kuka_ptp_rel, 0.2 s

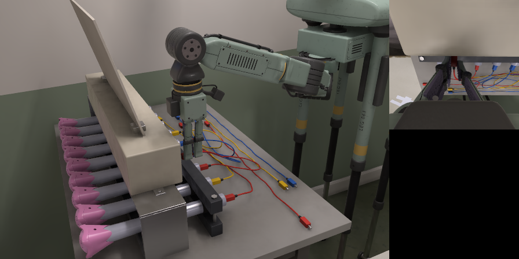R joints -38 111 82 45 -101 -110 -1, 847 145 179, -1 0 -100, -18 -98 0, 12. Torso joints 593. Base. Camera 1235 771 600, -48 -75 -45, -83 56 -4

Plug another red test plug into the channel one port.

PTP_REL {A1 0.05, A2 -0.01, A3 0.02, A4 -0.05, A5 0.02, A6 0.00, A7 0.02}
GRIP(0.0)
